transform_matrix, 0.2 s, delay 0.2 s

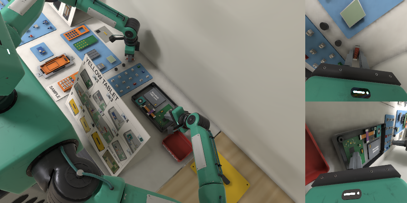R 539 -175 20, -1 65 -76, 0 76 65, 0. L 622 209 13, 0 0 -100, 71 71 0, 20. Base. Camera 114 -391 948, 40 30 -87, 74 -66 11
right matrix: -1.000 0.002 -0.006 0.539 -0.002 0.756 0.655 -0.175 0.006 0.655 -0.756 0.020; gripper: 0.000
left matrix: -0.707 0.707 -0.004 0.622 0.707 0.707 -0.002 0.209 0.001 -0.004 -1.000 0.013; gripper: 0.020
base: 0.000 0.000 0.000

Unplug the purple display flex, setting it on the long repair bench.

right matrix: -1.000 0.007 -0.009 0.539 0.000 0.768 0.641 -0.176 0.011 0.641 -0.768 0.007
left matrix: -0.731 0.683 -0.003 0.618 0.683 0.731 -0.003 0.192 0.000 -0.004 -1.000 0.054
base: 0.000 0.000 0.001
